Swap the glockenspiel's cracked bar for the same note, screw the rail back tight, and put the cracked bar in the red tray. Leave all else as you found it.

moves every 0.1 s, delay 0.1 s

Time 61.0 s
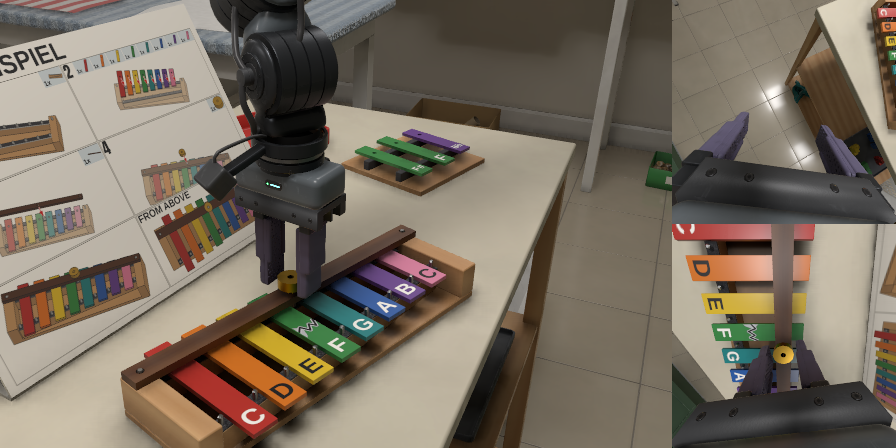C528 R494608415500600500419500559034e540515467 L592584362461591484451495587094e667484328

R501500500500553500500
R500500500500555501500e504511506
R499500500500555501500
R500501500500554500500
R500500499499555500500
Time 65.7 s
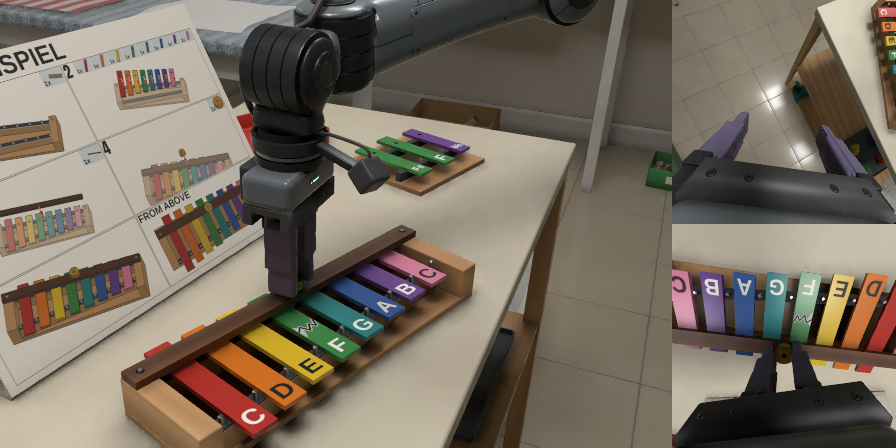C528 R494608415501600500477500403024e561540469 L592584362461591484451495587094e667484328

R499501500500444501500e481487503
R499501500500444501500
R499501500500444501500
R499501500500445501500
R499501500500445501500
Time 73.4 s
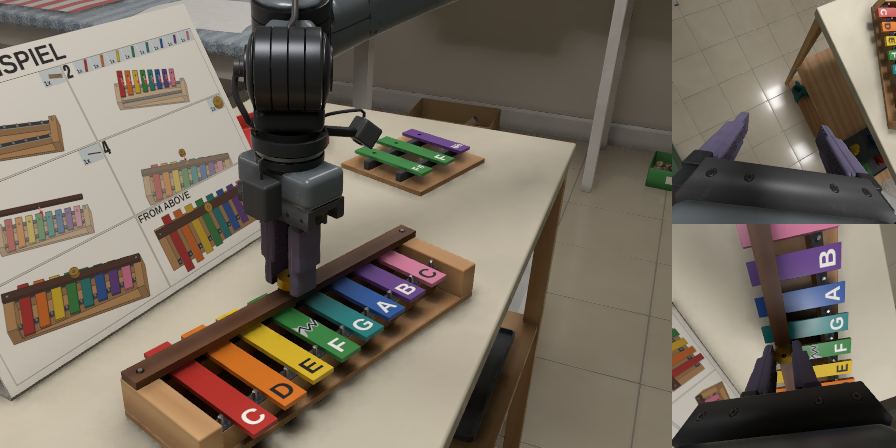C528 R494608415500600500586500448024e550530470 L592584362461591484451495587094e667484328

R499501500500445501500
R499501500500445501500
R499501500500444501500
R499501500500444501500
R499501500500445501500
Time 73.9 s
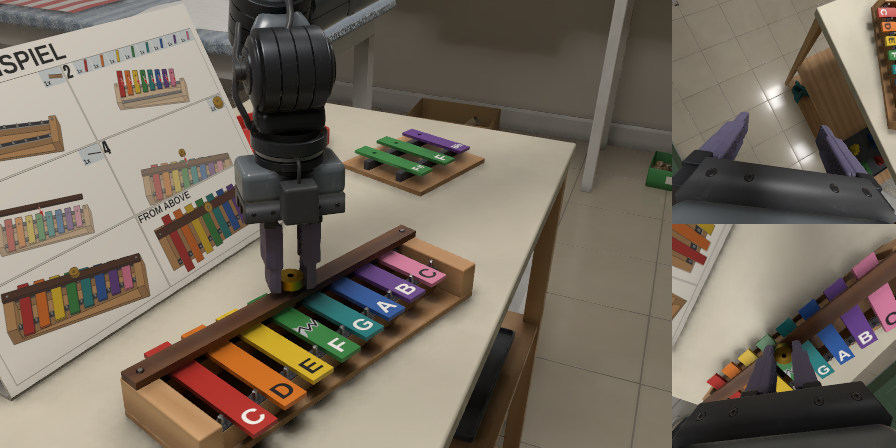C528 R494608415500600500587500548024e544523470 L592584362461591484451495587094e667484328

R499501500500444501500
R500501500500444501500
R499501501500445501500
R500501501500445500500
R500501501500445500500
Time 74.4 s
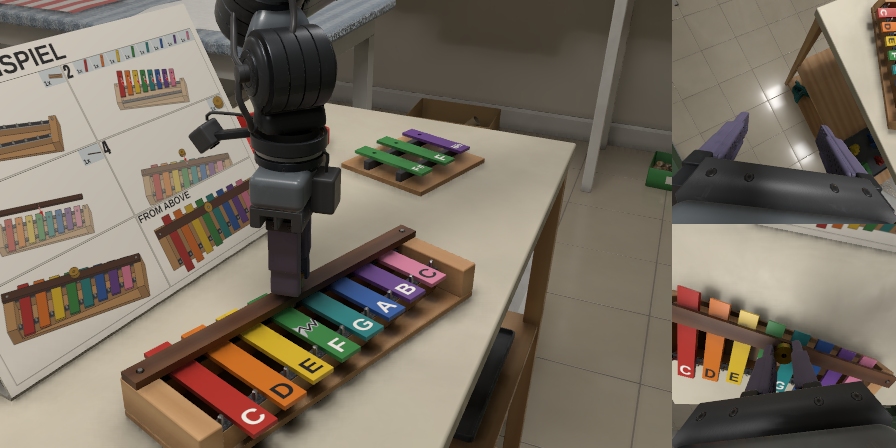C528 R494607415500600500502500600024e541518468 L592584362461591484451495587094e667484328

R500501500500445501500
R500501501500445501500
R500502501500448500510
R500502501500468500500
R500502501500489500500
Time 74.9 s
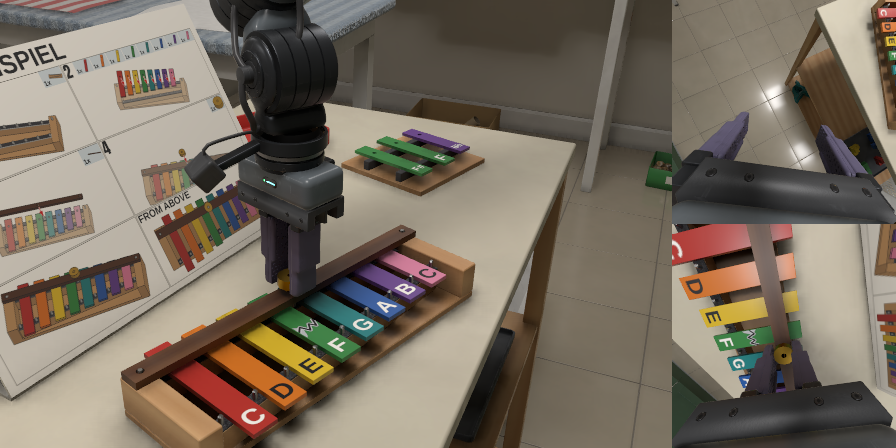C528 R494607414500600500418500557024e540514467 L592584362461591484451495587094e667484328

hold
R499499498500504501500
R499499499500524501500
R500500500500544500500
R501500500500553500500
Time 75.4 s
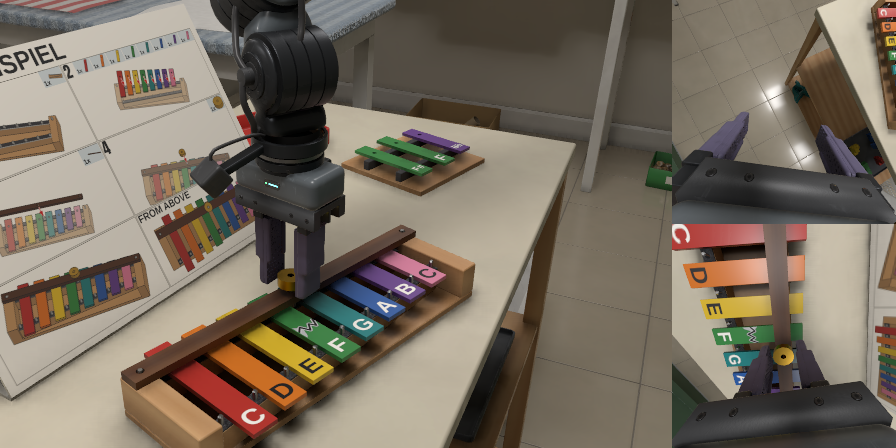C528 R494608415500600500431500572034e540515468 L592584362461591484451495587094e667484328

R500500500500555500500
R499500500500555500500
R500500500500555500500e505510504
R501500500500554500500
R501501500500555500500
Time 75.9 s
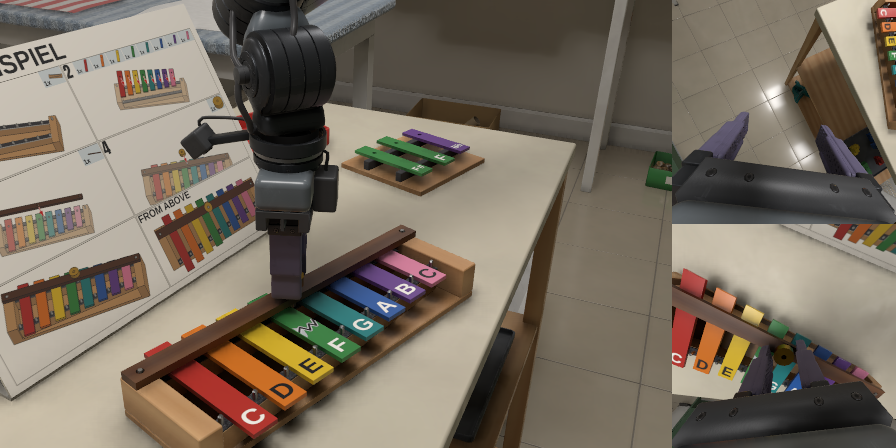C528 R494608415500600500527500596034e542520469 L592584362461591484451495587094e667484328

R500500499500555500500
R499500500500554500500
R499500500500554501500
R501500500500555501500
R501500500499555500500
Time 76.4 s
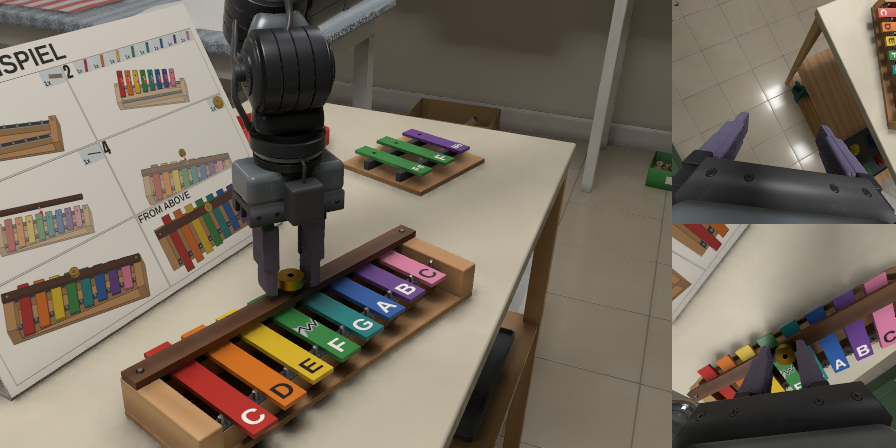C528 R494608415500600500597500525034e545525470 L592584362461591484451495587094e667484328

R500501500499554500500e512515502
R499500500500554500500
R501500500500555500500
R500500500500555500500
R500501500500554500500
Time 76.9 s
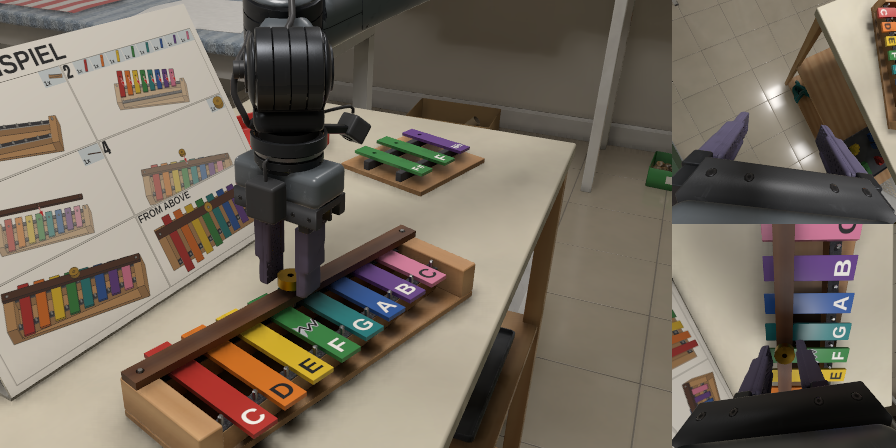C528 R494608415500600500577500437034e551531471 L592584362461591484451495587094e667484328

R500500499500554500500
R500500500500555501500
R500500500500555501500
R501501500500554500500
R500500500500554500500
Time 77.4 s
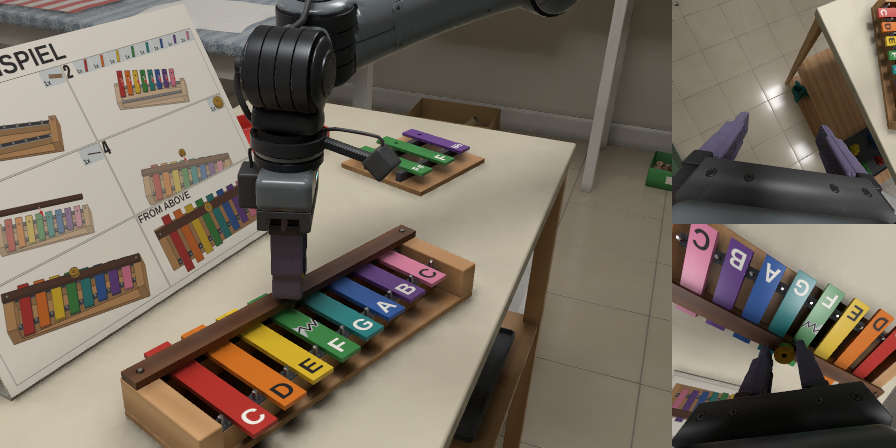C528 R494608415500600500484500401034e560539470 L592584362461591484451495587094e667484328

R500500499500554501500
R500500500500554501500
R500500500500554501500
R499500500500554501500
R500500499500554500500
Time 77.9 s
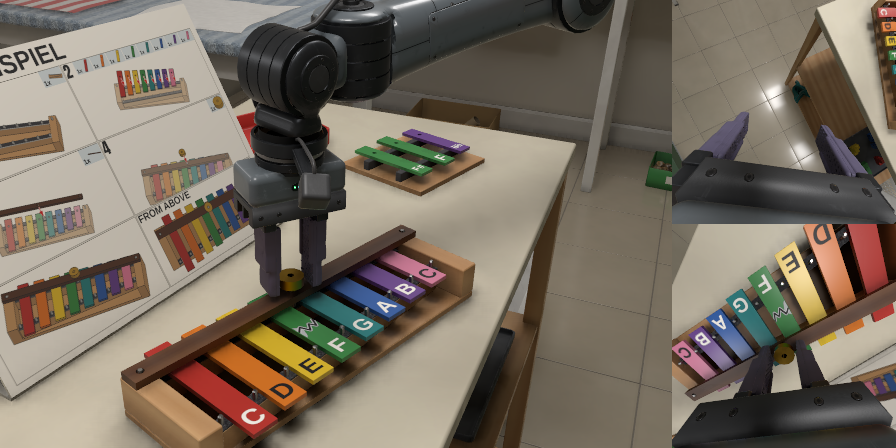C528 R494608415500600500404500474034e567543467 L592584362461591484451495587094e667484328

R500500500500554500500
R499500500500551501466
R500500500500533501500
R500500500500514500500
hold
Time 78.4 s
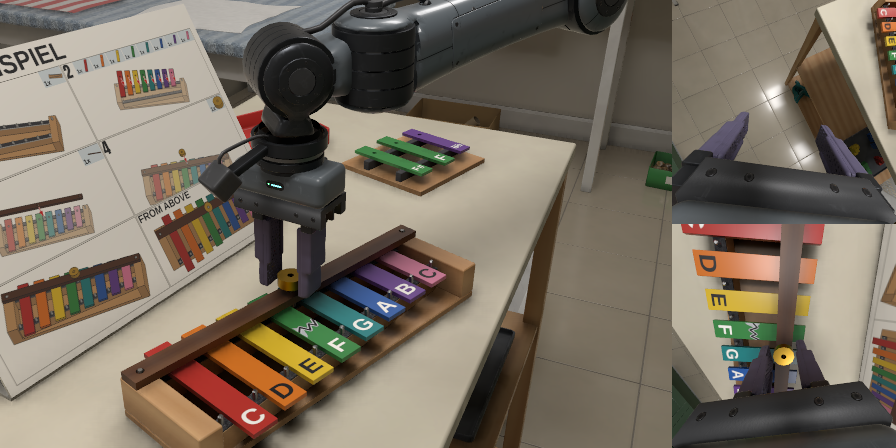C528 R494608415500600500415500553034e568542464 L592584362461591484451495587094e667484328

hold
hold
hold
hold
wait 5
R499499500501477500500
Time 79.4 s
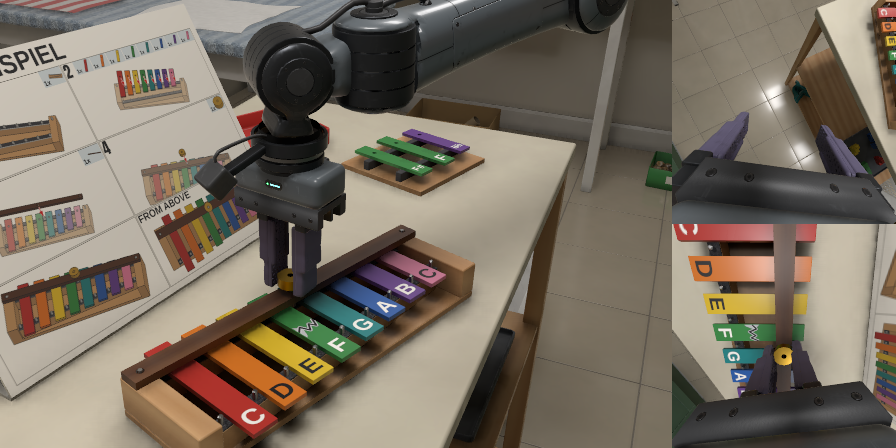C528 R494608415500600500416500554024e568542464 L592584362461591484451495587094e667484328

R499499500501454500500
R499500501500446500500
R499500501500444501500e494501510
R499500501500444501500
R499500501500444500500
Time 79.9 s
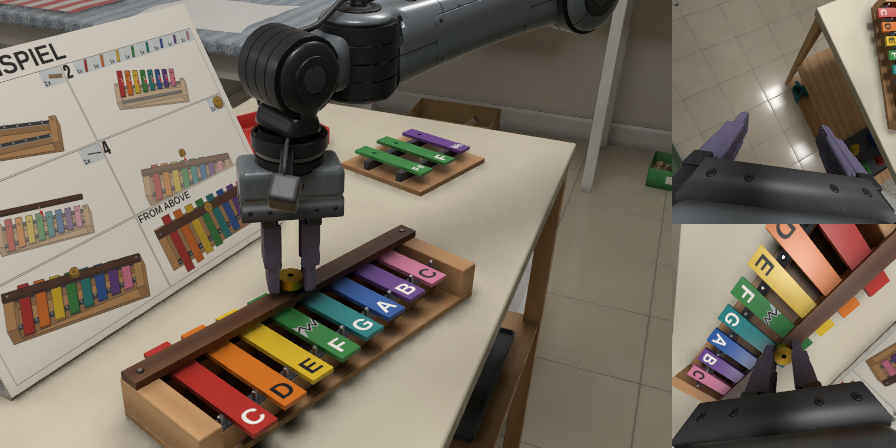C528 R494608415500600500404500471024e567542467 L592584362461591484451495587094e667484328

R499500500501444500500
R499500500500445501500
R499500500500445501500
R499500501501444501500
R499500501500444500500e481487503
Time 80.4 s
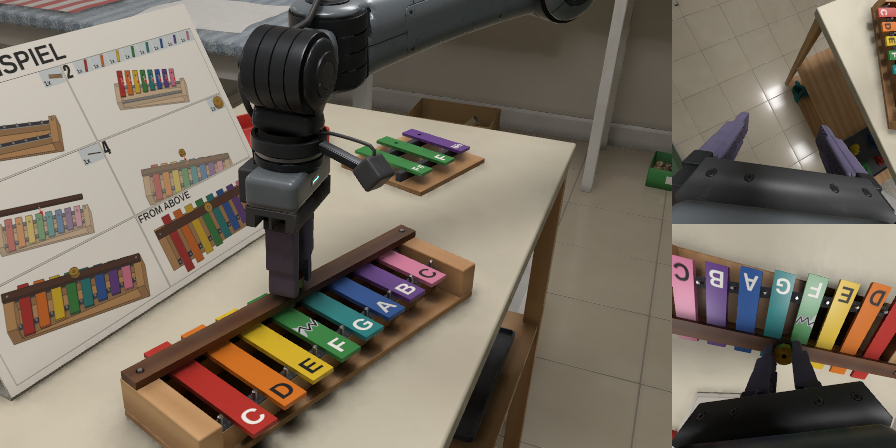C528 R494608415500600500488500401024e561539470 L592584362461591484451495587094e667484328

R499500500500445500500
R499500500501445501500
R499500500500444501500
R499500501500444501500
R499500501501444501500
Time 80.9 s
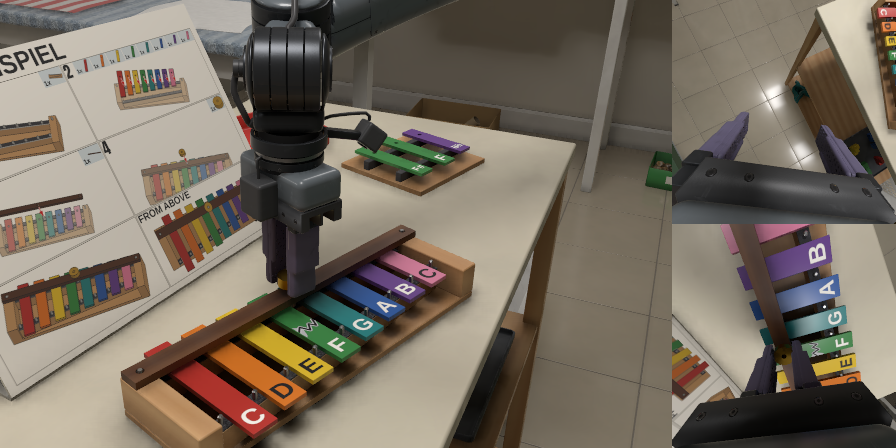C528 R494608415500600500579499439024e551531471 L592584362461591484451495587094e667484328

R499500501501444501500
R499500500500444501500
R499500501501444501500
R499500501501444501500
R499501501500445501500
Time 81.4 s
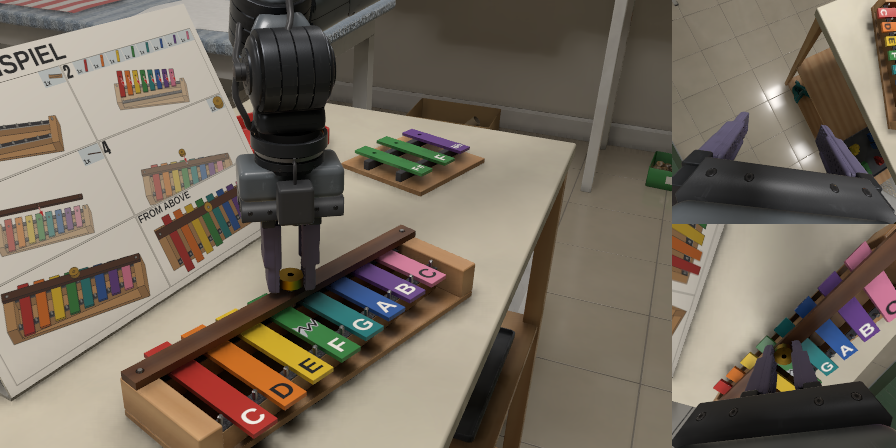C528 R494608415500600500592500539024e545523470 L592584362461591484451495587094e667484328

R499501501500445501500
R499501501500445501500
R499501501500444501500
R499501501500445501500
R499501501500445501500
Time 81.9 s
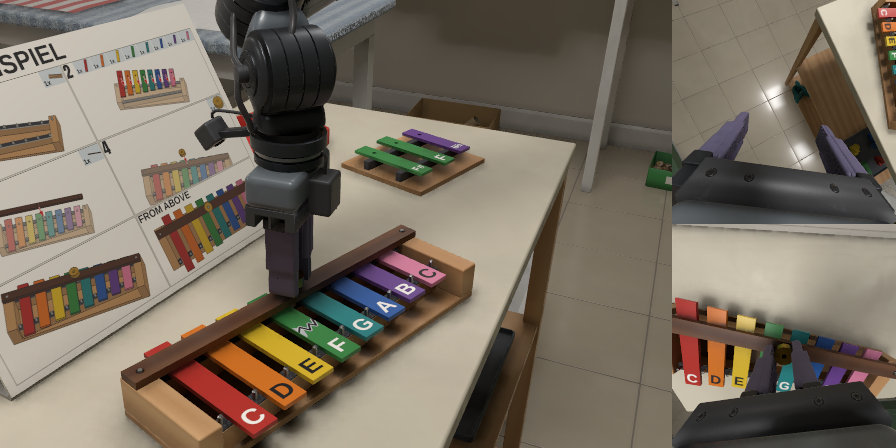C528 R494608415500600500513500599024e541518469 L592584362461591484451495587094e667484328

R499501501500444501500
R499501501500444500500
R499501501500445501500
R499501501500449501500
R499499501501468500500
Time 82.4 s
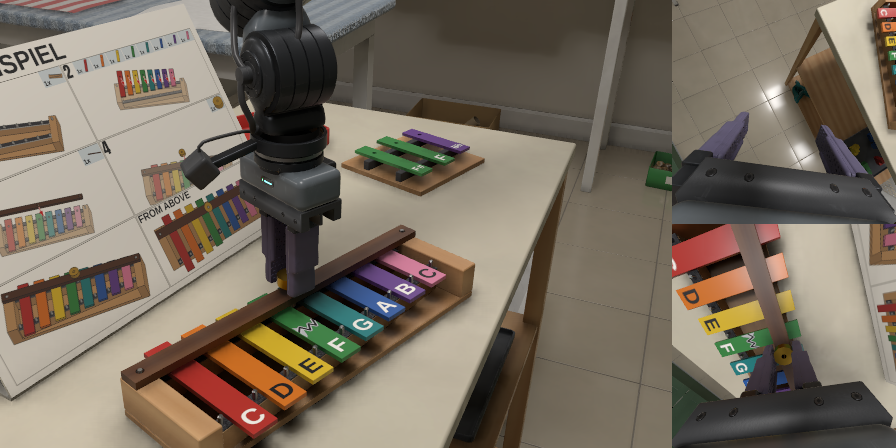C528 R494608415500600499422500562024e540514468 L592584362461591484451495587094e667484328

R499497501501489500500
R499496501
hold
hold
hold
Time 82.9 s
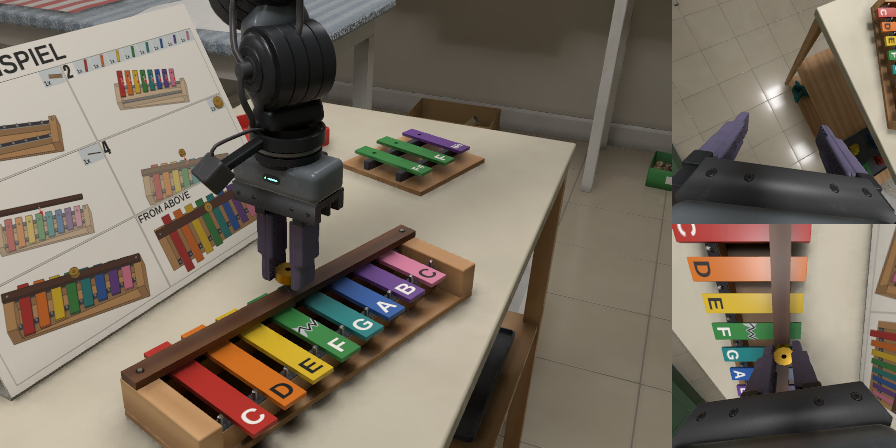C528 R494607415500600500416500554024e539513467 L592584362461591484451495587094e667484328

hold
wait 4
R501500499
hold
hold
hold
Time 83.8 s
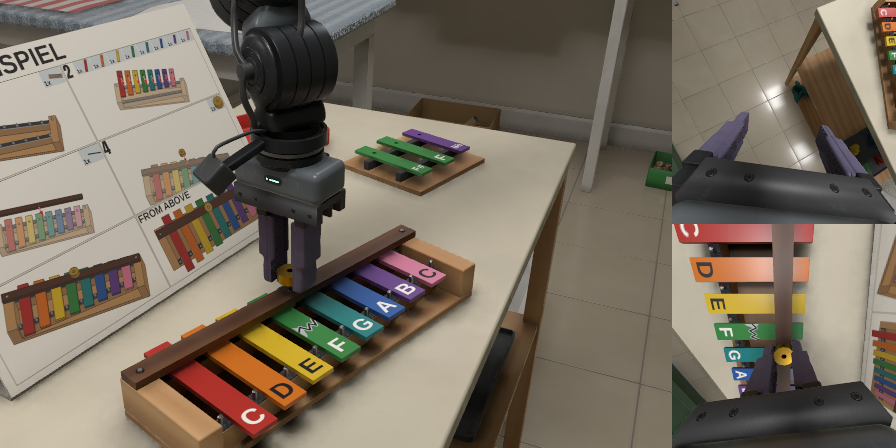C528 R494607415500600500416500554024e539513467 L592584362461591484451495587094e667484328

R500498500
R500497500
R500497500
R500497500
R500496500
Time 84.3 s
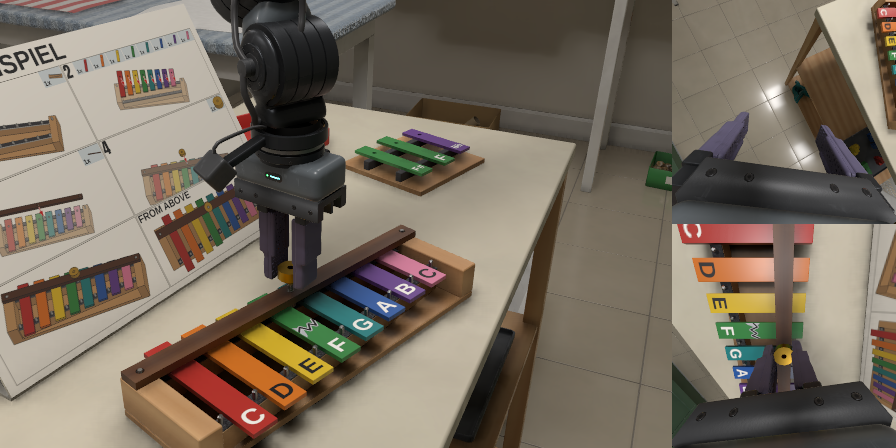C528 R494605415500600500416500554024e539513468 L592584362461591484451495587094e667484328

R500496501
R504498504
R509499509
R516500515e500517531
R522500522e501519539
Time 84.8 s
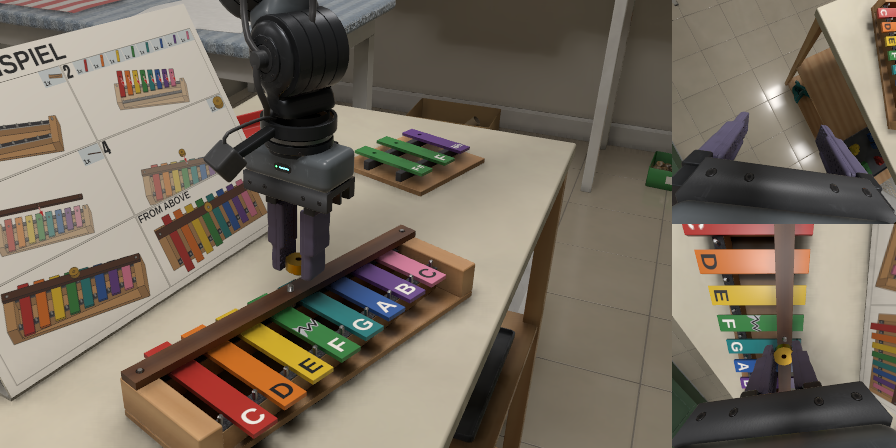C528 R497604417500600500416500554024e538515473 L592584362461591484451495587094e667484328

R530500528e499513547
R536500533e495503552
R541501537e493493554
R544501540500500499500e492484553
R545501540e492478547
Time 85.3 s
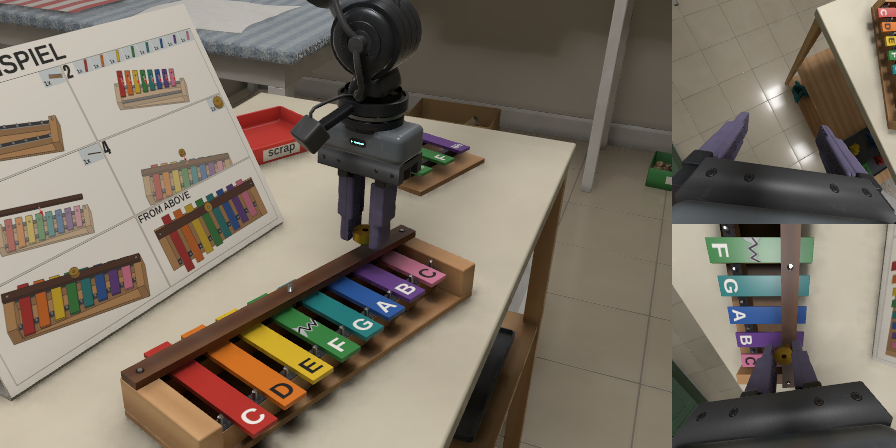C528 R516604434499600500416499554024e537520499 L592584362461591484451495587094e667484328

R543503538e496481541
R537506533
R531510527
R522516520
R515520514
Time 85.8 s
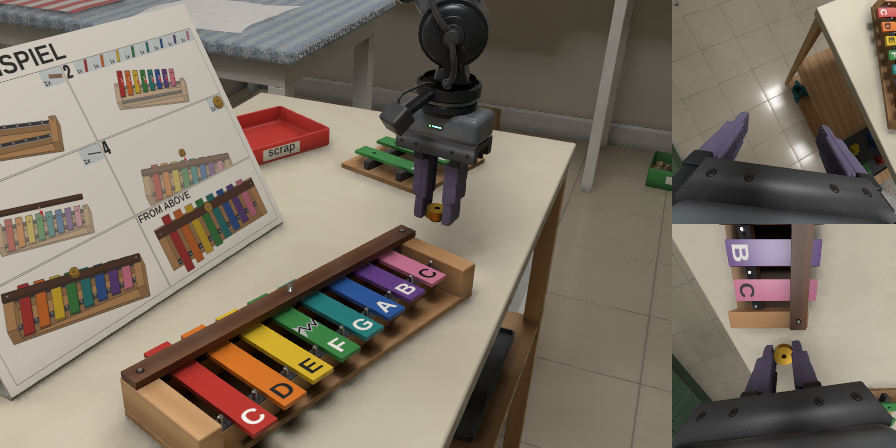C528 R537609453500600500416500554024e537513521 L592584362461591484451495587094e667484328

R508523507
R503524503
R501522500
R500517500
R499511500
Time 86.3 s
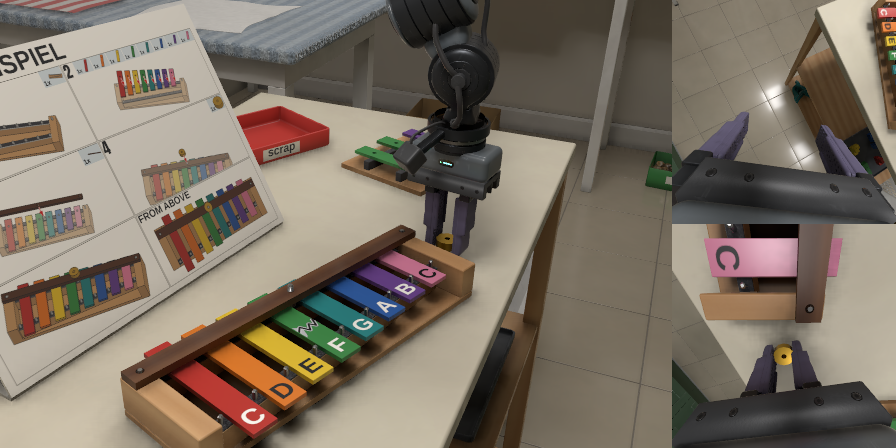C528 R539620455500600500416500554024e540517521 L592584362461591484451495587094e667484328

R500507500500500500520
hold
hold
hold
hold
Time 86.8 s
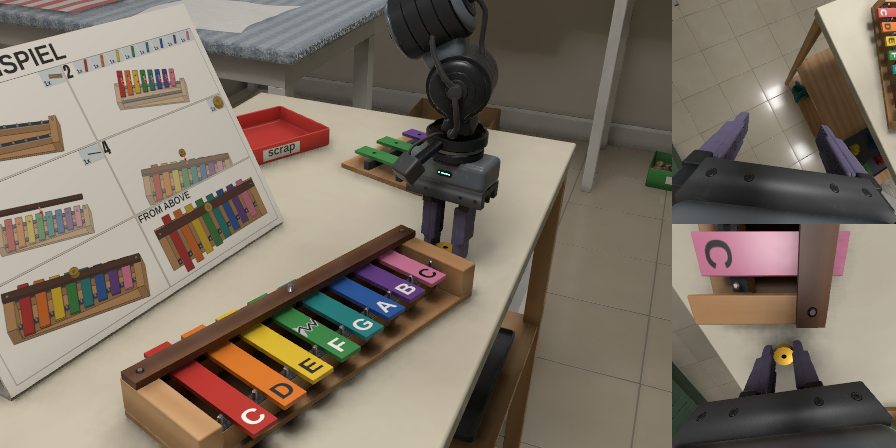C528 R539622455500600500416500554041e540518520 L592584362461591484451495587094e667484328

hold
hold
hold
R500498500
R500495500
R499491500
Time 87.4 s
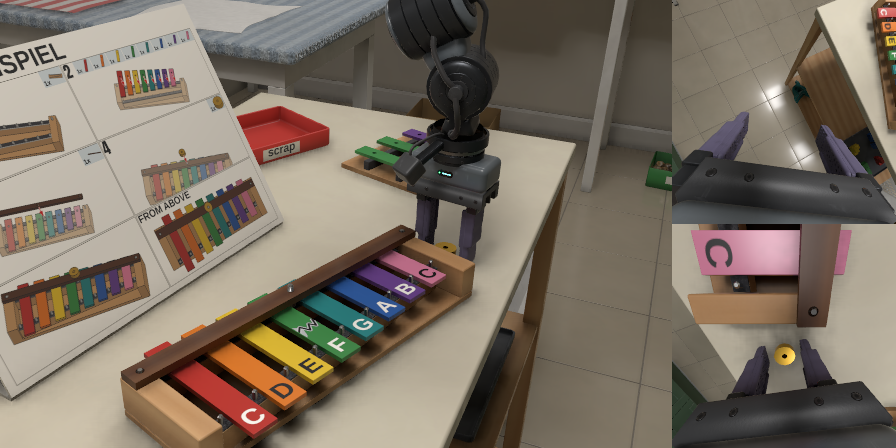C528 R539621455500600500416500554044e540518521 L592584362461591484451495587094e667484328

R499487500500500500494
R500481499
R498477498499501500500
R493476494498501501500
R487477488497501502500
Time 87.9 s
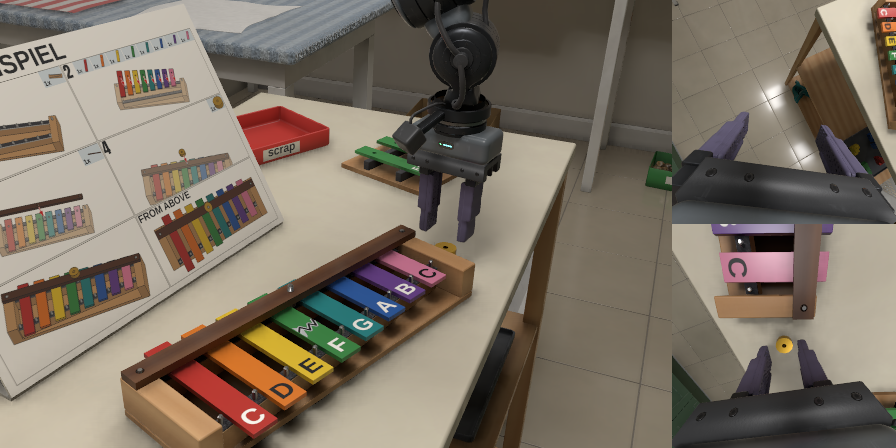C528 R538611453499600499416500555038e538513523 L592584362461591484451495587094e667484328

R478481480496503504500
R471485473494504506500
R464490467491504507500
R458494462490505508500
R456497460489506509500
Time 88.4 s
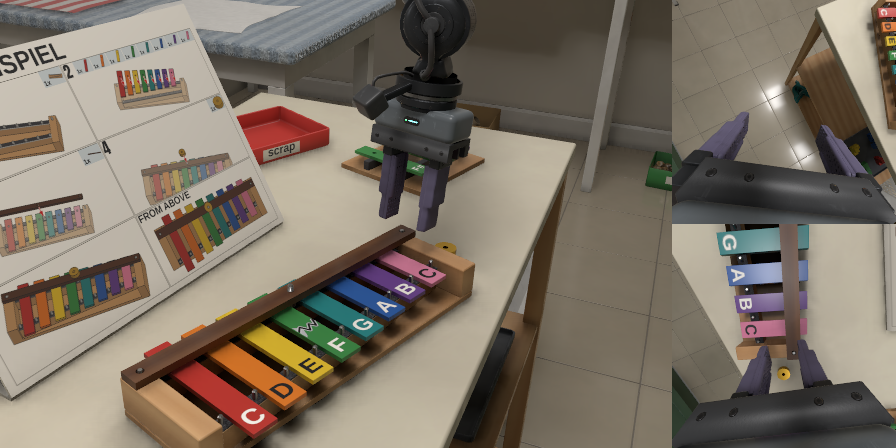C528 R523604440489599488420498560038e536512520 L592584362461591484451495587094e667484328

R456498459488506509500
R461498464490505508500
R466499470491504506500
R475500477493503505500
R482500484495502504500
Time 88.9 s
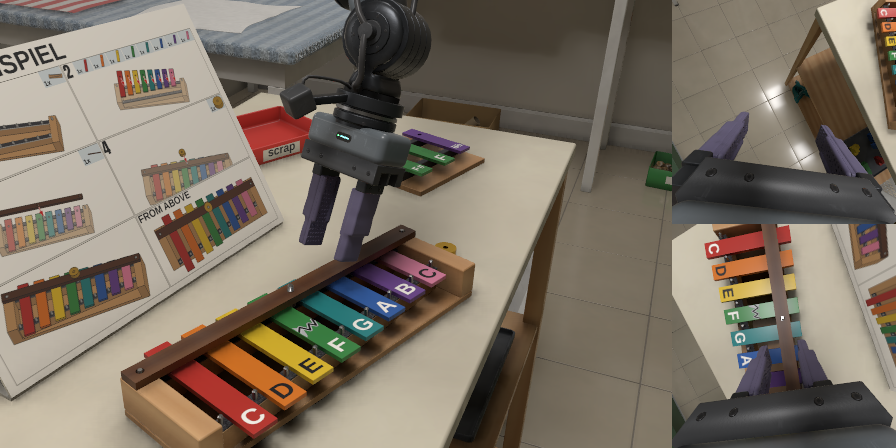C528 R501603420473592472427500568038e536515511 L592584362461591484451495587094e667484328

R490500491
R496500496498500501500
hold
hold
hold
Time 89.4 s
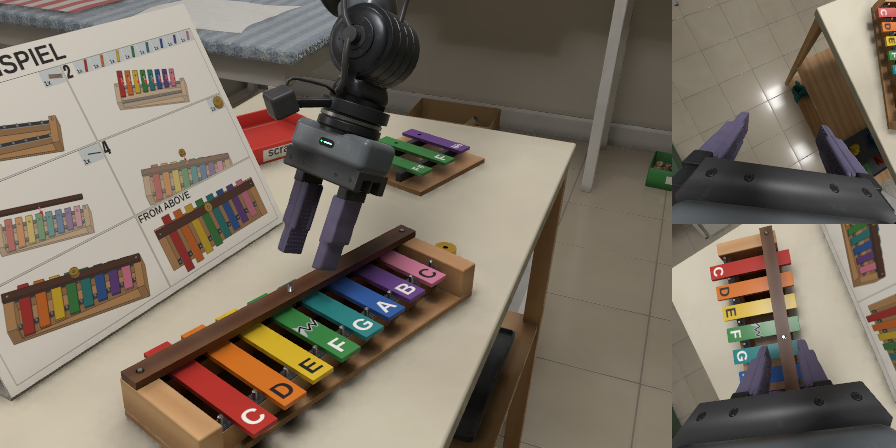C528 R498603418471591469427500569038e536516510 L592584362461591484451495587094e667484328

hold
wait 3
R499504500501500500500
R498509500
R499512500
R500513501
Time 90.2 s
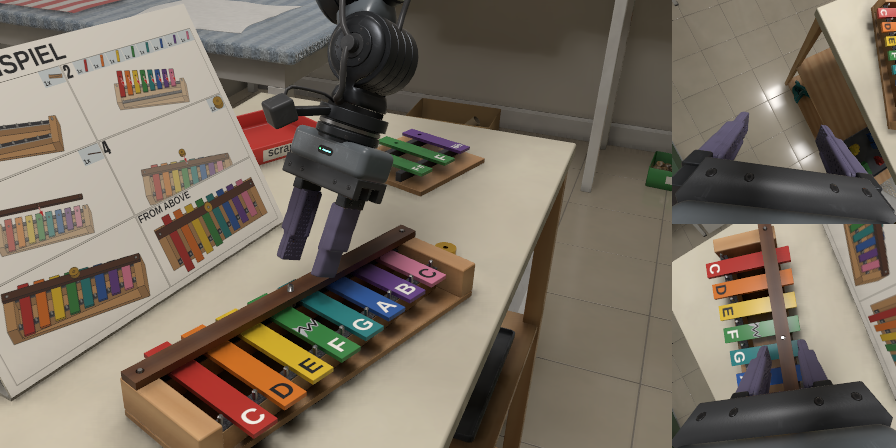C528 R497605418471591470427500568038e536517509 L592584362461591484451495587094e667484328

R500510500
R500507499
R500504500
hold
hold
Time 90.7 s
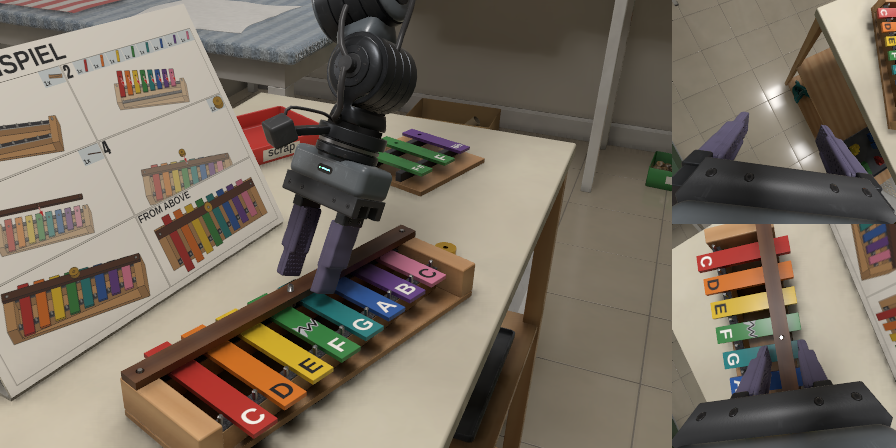C528 R497609418471591470427500569038e537518508 L592584362461591484451495587094e667484328

R500500500500500500462
hold
hold
hold
hold
hold
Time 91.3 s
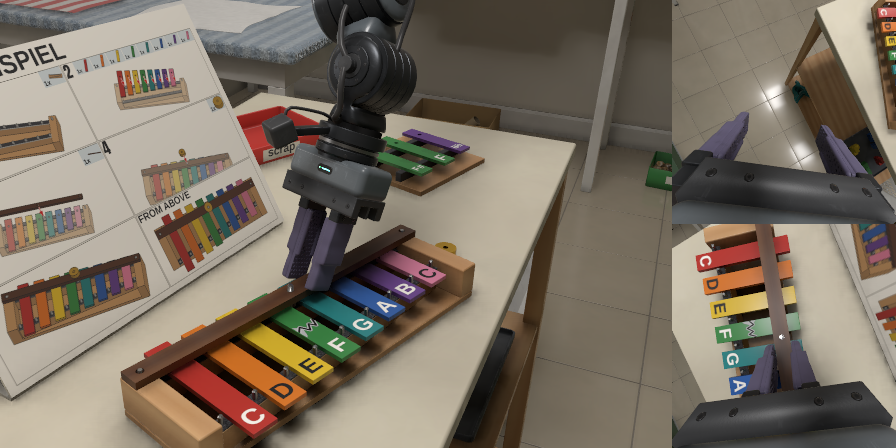C528 R497609418471591470427500569021e537518508 L592584362461591484451495587094e667484328

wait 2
R500498500
R500496500
R500493500
R500491500
R500490499
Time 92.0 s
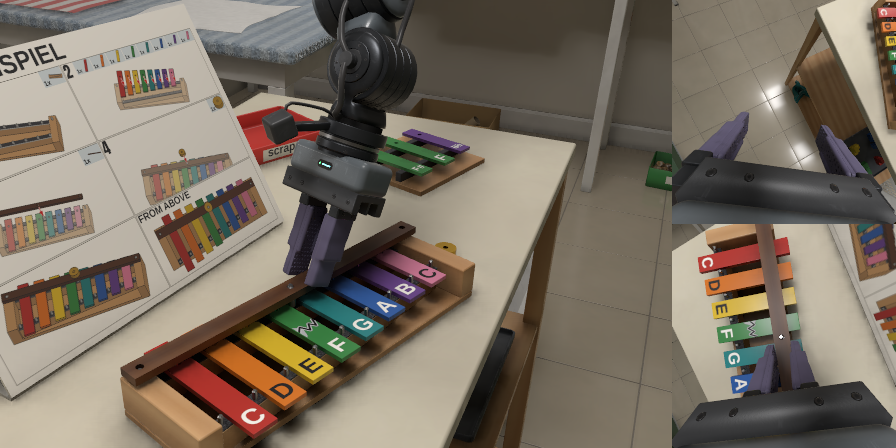C528 R498607418471591470427500569021e537517508 L592584362461591484451495587094e667484328

R499489499
R499491500
R499494501
R498497505
R496499510500499500500
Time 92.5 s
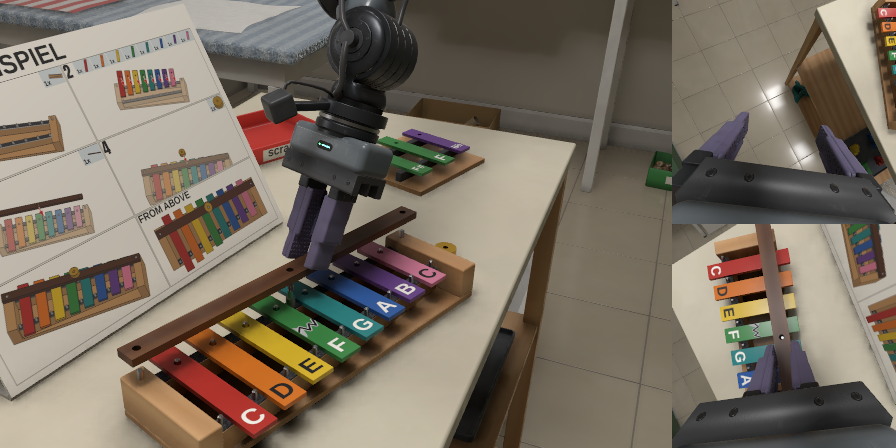C528 R497603418471591470427500569021e536516510 L592584362461591484451495587094e667484328

R492501518500497500500
R488502525500496500500
R485506533500495500500
R483511538500494500500
R484516537499495500500
